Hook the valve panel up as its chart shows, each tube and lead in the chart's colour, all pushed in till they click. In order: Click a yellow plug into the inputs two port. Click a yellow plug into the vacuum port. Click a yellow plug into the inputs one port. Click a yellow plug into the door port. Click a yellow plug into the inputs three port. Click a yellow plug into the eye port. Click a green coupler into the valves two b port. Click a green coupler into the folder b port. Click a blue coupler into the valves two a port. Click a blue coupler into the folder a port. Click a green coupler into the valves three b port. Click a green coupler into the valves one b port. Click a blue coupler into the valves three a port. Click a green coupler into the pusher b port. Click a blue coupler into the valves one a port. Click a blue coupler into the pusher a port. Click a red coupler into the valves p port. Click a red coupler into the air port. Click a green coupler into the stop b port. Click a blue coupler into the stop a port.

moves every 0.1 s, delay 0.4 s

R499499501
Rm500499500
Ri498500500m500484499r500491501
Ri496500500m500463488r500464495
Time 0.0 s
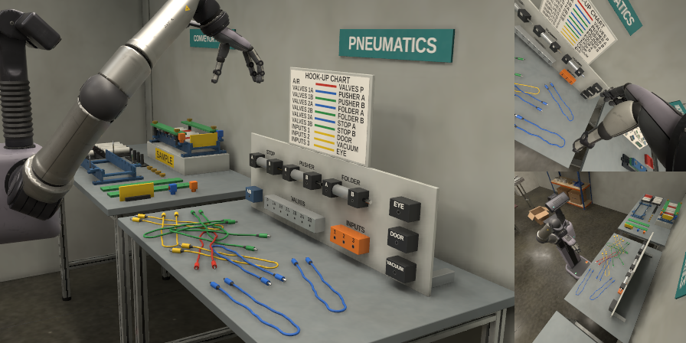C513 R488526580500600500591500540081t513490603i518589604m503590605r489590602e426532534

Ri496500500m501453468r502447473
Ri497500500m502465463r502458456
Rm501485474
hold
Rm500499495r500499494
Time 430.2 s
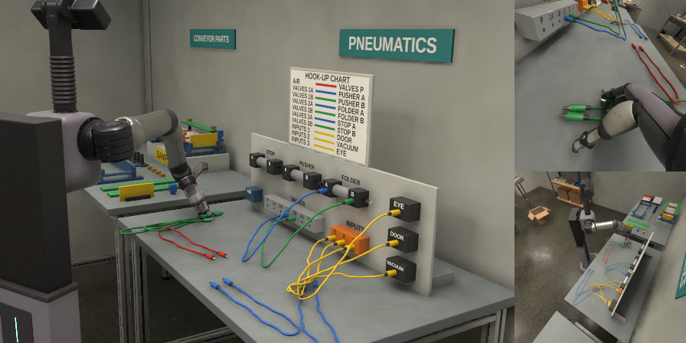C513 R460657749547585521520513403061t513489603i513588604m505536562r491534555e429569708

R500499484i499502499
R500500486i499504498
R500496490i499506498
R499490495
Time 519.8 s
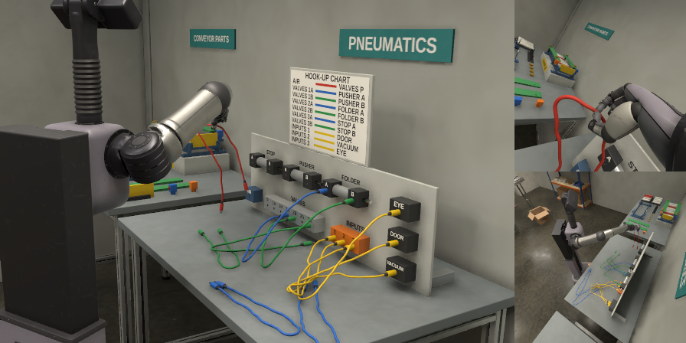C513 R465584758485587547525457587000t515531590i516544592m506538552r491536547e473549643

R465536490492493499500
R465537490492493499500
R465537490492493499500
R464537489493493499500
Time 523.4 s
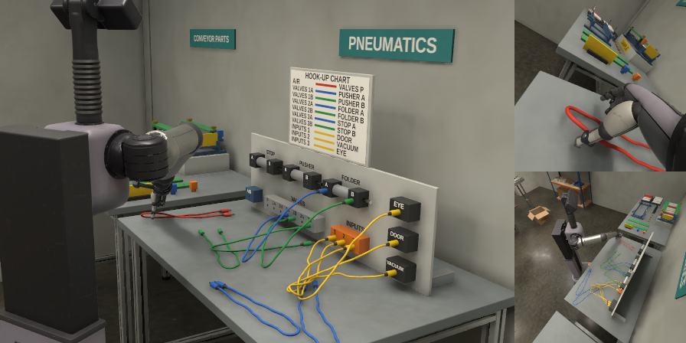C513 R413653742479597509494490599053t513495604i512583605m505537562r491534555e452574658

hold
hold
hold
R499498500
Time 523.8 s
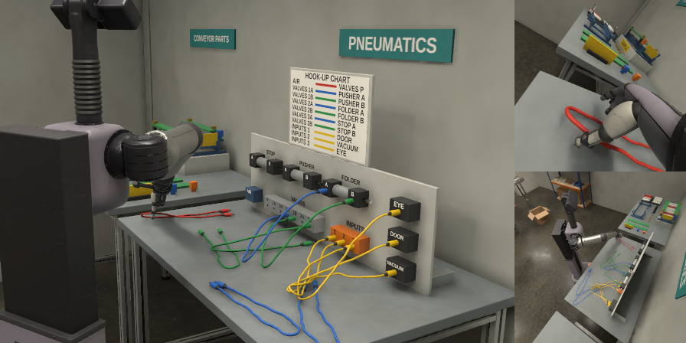C513 R413653742479597509494490599053t513495604i512583605m505537562r491534555e452574658

Re508506499
R499497500
R500495499
R500489499
R499480499
R499472499
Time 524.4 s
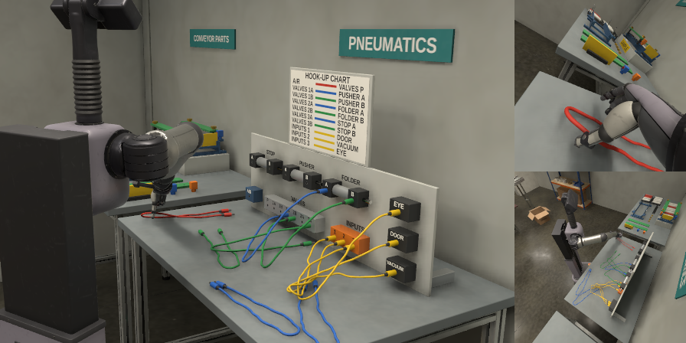C513 R413652742479597509494490599053t513495604i512583605m505537562r491534555e453575657

R501466499
R505465498500502500500t500502499i500497499
R514471497500506500500t500508496i500489491
R524479496500511500500t500513489i500487487
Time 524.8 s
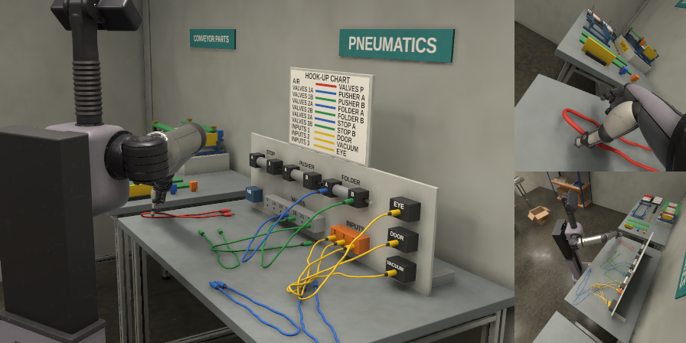C513 R413648742479597509494490599053t513495604i512583605m505537562r491534555e455571657

R536489494499517500500t500512487i501490488
R543495493499521500500t500510490i501491494
R549499492499524500500t500509496i501490499
R550500492499524500500i501495500
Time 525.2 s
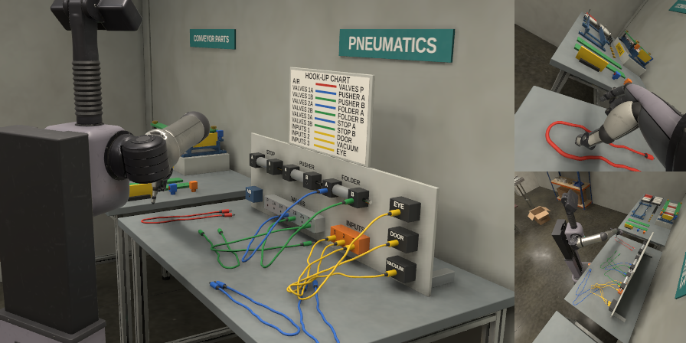C513 R416638742479597510498490599042t513501602i512574600m505537562r491534555e458563655

R551501492499524500500i501496500
R551501492499524500500i500498500e518498491
R551501492499525500500e518500491
R550501491499525500500t501502500
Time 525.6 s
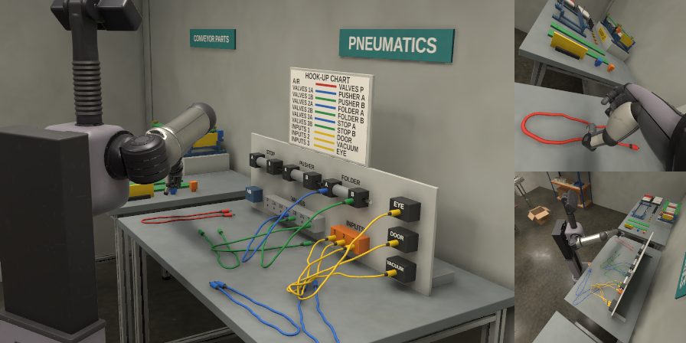C513 R433636739482597514526491596021t513515591i514561592m505537562r491534555e464559652

R548501491499524500500t500500499i500498499
R547501488500524500500t501504498i501495498m500500498r500500498
R542500482500524500500t500501500i500501500m500500501r500501500
R535499474500524500500m500500501r500500501
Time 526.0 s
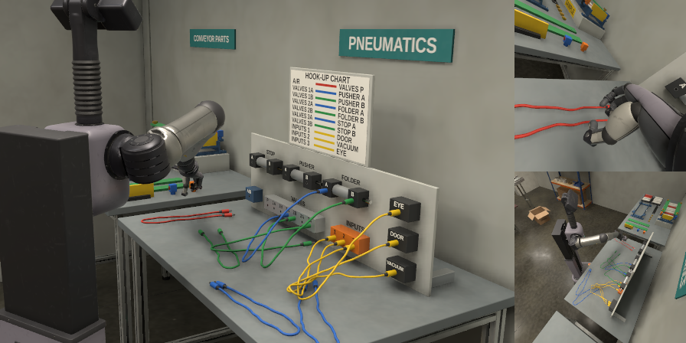C513 R448636737486597517549492587018t513517591i514559592m505537562r491534555e470558649

R528497466499524500500m500500501r500500501
R522498460499525501500
R520498456499525501500
R519498455499525501500
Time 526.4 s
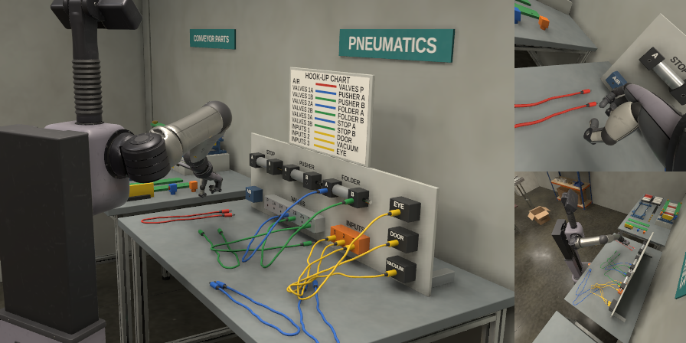C513 R465637733491597520572493569015t514520590i514558591m505537562r491534555e474557646

R519497455499524500500
R519498455499524500500
R518498455499524501500
R518498455499524501500
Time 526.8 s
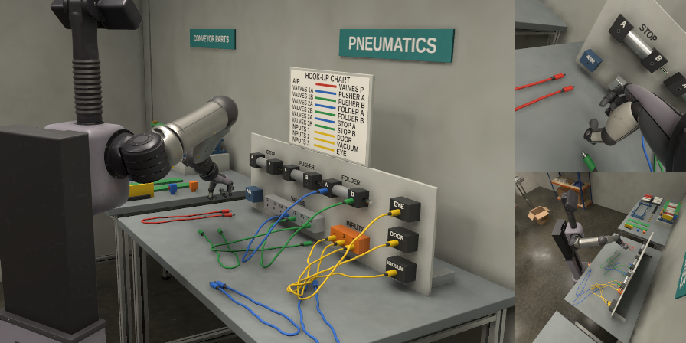C513 R473636720495597522589494546017t514519591i514560591m505537563r491534556e478552641

R518498455499524501500
R519498455499524501500
R518498456500525501500
R517498456500525501500
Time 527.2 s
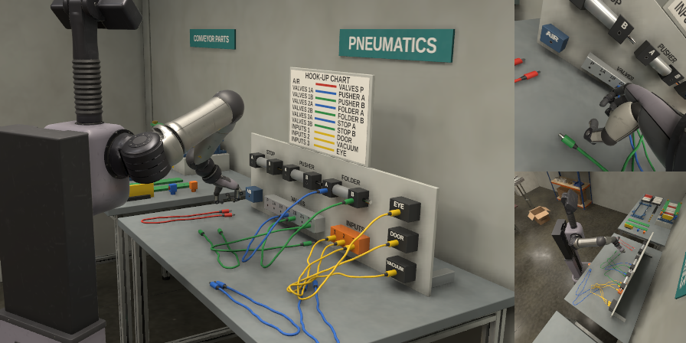C513 R480636704501598522598495519017t514519591i514560591m505537563r491534556e482548635

R512500455500525500500
R506501454499524500500e512500483
R498503452499524500500
R492504451499524501500
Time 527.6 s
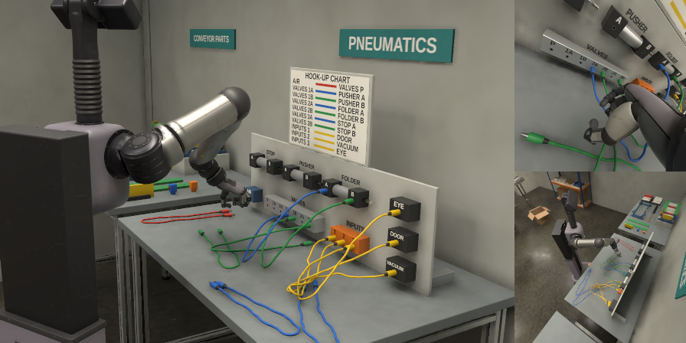C513 R487635689506598521599496490017t514519591i514560591m505537563r491534556e486546629

R488505451500524501500
R486505451500524501500
R486506451500525501500
R486506451500525501500
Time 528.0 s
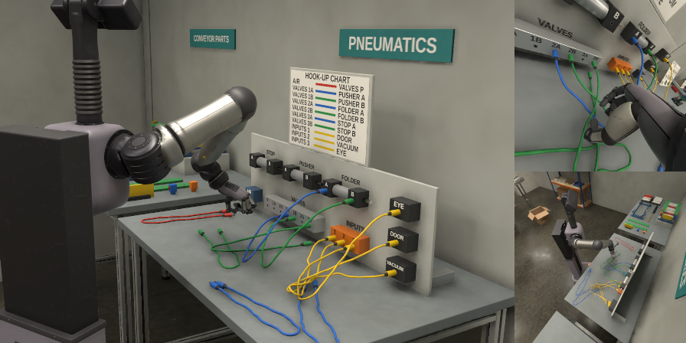C513 R489636673511598519592497462017t514519591i514560591m505537563r491534556e490546624

R486506451500525500500
R486506451500524500500
R486507452500524500500
R487509455500524501500
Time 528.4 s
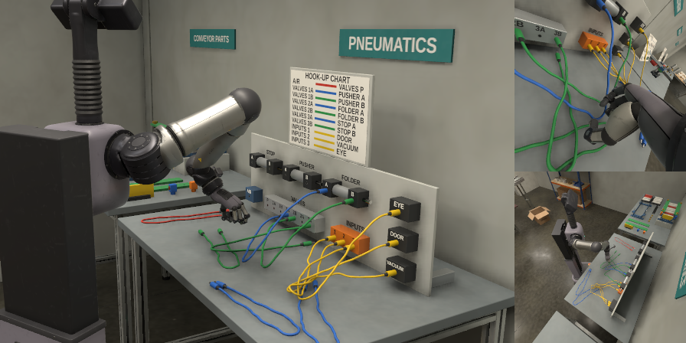C513 R485638656514598516578499437017t514519591i514560591m505537563r491534556e493547620

R490516464500522501500
R492522474500520501500
R495524486500515500500
R497520495500511500500
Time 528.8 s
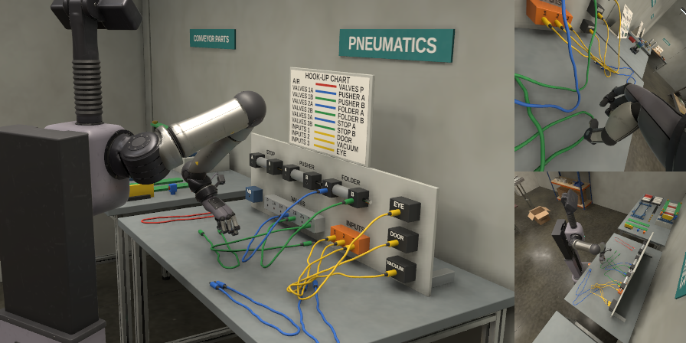C513 R480641637518598511554500416017t514519591i514560591m505537563r491534556e496549615

R498513499500506500500
hold
hold
hold
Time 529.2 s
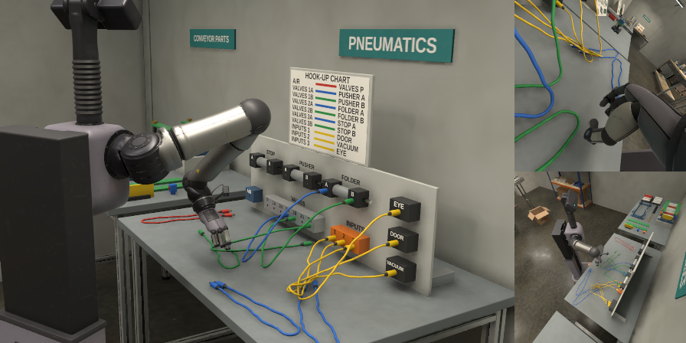C513 R479648630519598508537500407017t514519591i514560591m505537563r491534556e498554615

R502502501500499500500
R506505502500498500500
R511511504500496500500
R515515505500494500500
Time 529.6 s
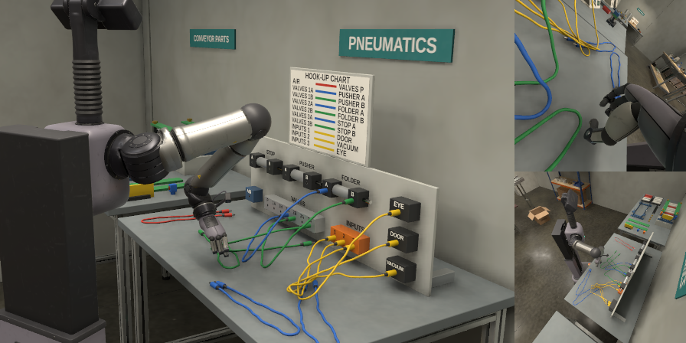C513 R478650630520598507533500406017t514519591i514560591m505537563r491534556e498556616

R515518505500494500500e502512502
R512518504500495500500
R507517503
R503514501500498500500
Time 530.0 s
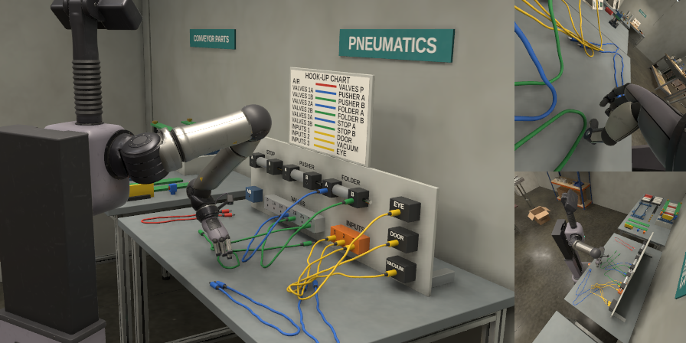C513 R482653631519598508537500407017t514519591i514560591m505537563r491534556e498557616

R500511501
R499507500
hold
hold
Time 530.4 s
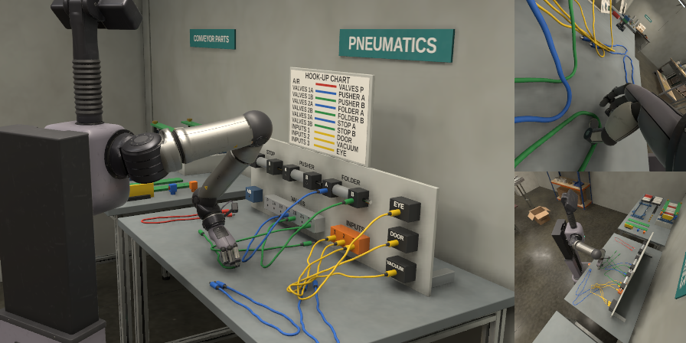C513 R485660632519598508541500409017t514519591i514560591m505537563r491534556e499561617

R500500500
Rt501504500i501496500
Rt501505500i501495500
hold
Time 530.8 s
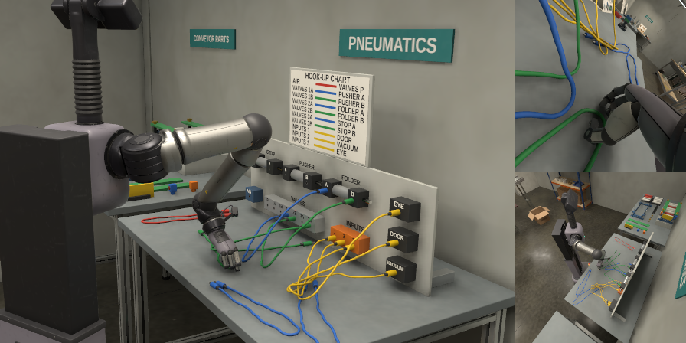C513 R485661632518598509542500409017t514519591i514560591m505537563r491534556e498562618

Ri500495500
Ri500495500
Rt500502500i500495500
Rt500503500i501495500
Rt500503500i501495500
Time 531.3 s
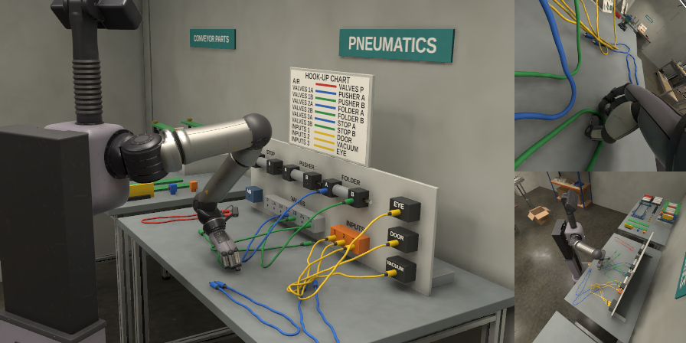C513 R485661632518598509542500409009t515524590i515554591m505537562r491534556e498562618

Rt500503500i501495500
Rt499503500i500495500
Rt499503500i500495499
Rt500504500i501495499
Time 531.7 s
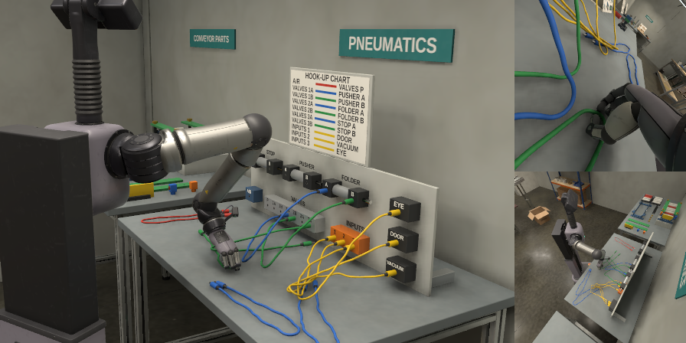C513 R485661632518598509542500409003t515526590i516548592m505537562r491534556e498562618

Rt500505500
Ri500497499
Rt501510495i502491494m500500499r500500499
Rt502518488i504482486m500500497r500500497
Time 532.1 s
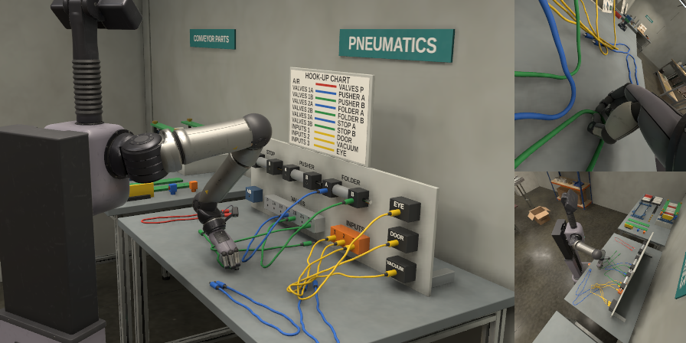C513 R485661632518598509542500409000t515529591i516544592m505537562r491534556e498562618

Rt504525481i506477478
Ri506478479m500500497r500500498
Ri506478479m500500497r500500498
Rr500500498
Rm500500497r500500498
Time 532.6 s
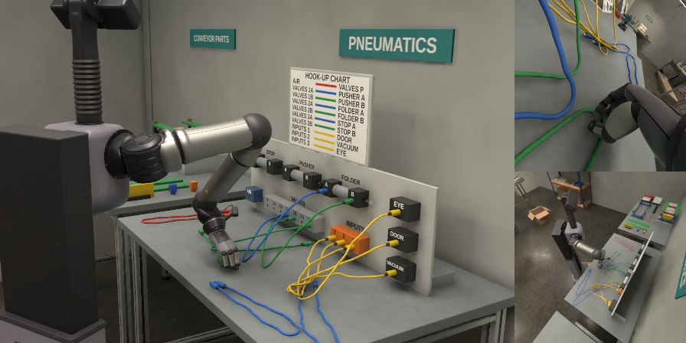C513 R485661633518598509542500409000t515530591i516543592m505537560r491534553e498562618

Rr500500498
Rm500500498r500500498
Rm500500498r500501498
R499500500m500500498r500501498
R498498499500501500500m500501498
